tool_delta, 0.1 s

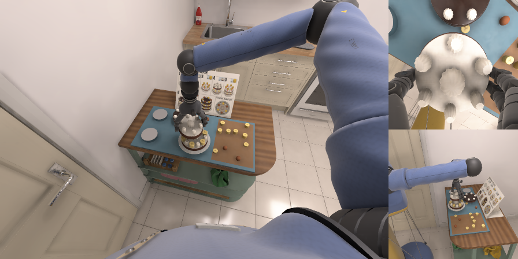R -20 642 544, 0 100 1, 96 0 30, 131, tips 0 -80 178, 15 73 179, -15 73 179. Base. Head -8 51. Camera 1635, 0 78 62, 100 0 0

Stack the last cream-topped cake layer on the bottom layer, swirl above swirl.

R481510510500499501483t500512501i500489501m500488501 B500500500
